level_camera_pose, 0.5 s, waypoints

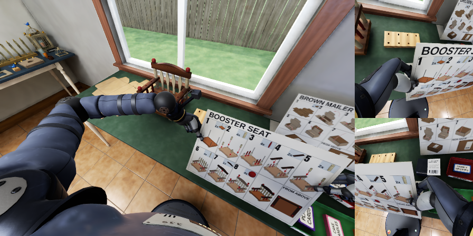R 449 434 83, -75 66 8, 50 48 72, 0, tips 15 39 124, 24 53 125, 7 53 125, -10 42 56, -22 41 51. L 101 435 269, 49 65 -58, -33 -48 -81, 0, tips 15 -40 124, 24 -54 125, 6 -54 125, -10 -43 56, -22 -42 51. Base. Head 14 49. Camera 676, 0 76 65, 100 0 0
R612609271425566508550548572000t500500500i500500500m500500500r500500500l500500500 L525609317549565442467452419000t500500500i500500500m500500500r500500500l500500500 B500500500 E500500

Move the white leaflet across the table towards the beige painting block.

R592605308425566509551549571000t501510497i499497499m500494498l501499501 L505606355548565441466452419000t501491497i499505498m500506497
